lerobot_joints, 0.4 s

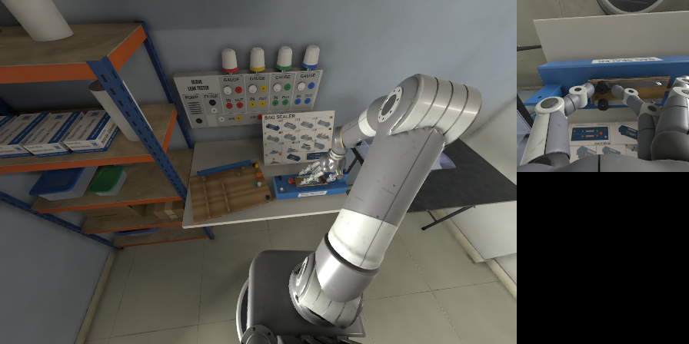R joints 28 33 11 109 -21 45 -116, 547 -169 953, 0 0 -100, -3 100 0, 30, tips 0 -28 176, 30 121 160, 0 26 178, -30 120 161. Torso joints 822. Base. Camera 15 158 1684, 61 1 -79, 2 -100 0
{"j1.pos": 28.1, "j2.pos": 32.7, "j3.pos": 10.8, "j4.pos": 109.4, "j5.pos": -20.6, "j6.pos": 45.0, "j7.pos": -115.6, "grip.pos": 20, "thumb_x.pos": 0.0, "thumb_y.pos": -27.7, "thumb_z.pos": 176.1, "index_x.pos": 30.3, "index_y.pos": 121.1, "index_z.pos": 160.2, "middle_x.pos": 0.0, "middle_y.pos": 25.7, "middle_z.pos": 178.0, "ring_x.pos": -30.3, "ring_y.pos": 119.7, "ring_z.pos": 161.4, "t1.pos": 821.5, "forward.pos": 0.0, "left.pos": 0.0, "turn_left.pos": 0.0}

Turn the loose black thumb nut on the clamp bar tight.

{"j1.pos": 36.0, "j2.pos": 34.1, "j3.pos": 20.4, "j4.pos": 109.5, "j5.pos": -29.6, "j6.pos": 45.6, "j7.pos": -157.3, "grip.pos": 14, "thumb_x.pos": 0.0, "thumb_y.pos": -23.0, "thumb_z.pos": 176.0, "index_x.pos": 30.3, "index_y.pos": 125.7, "index_z.pos": 156.3, "middle_x.pos": 0.0, "middle_y.pos": 20.7, "middle_z.pos": 178.0, "ring_x.pos": -30.3, "ring_y.pos": 124.7, "ring_z.pos": 156.4, "t1.pos": 821.6, "forward.pos": 0.0, "left.pos": 0.0, "turn_left.pos": 0.0}
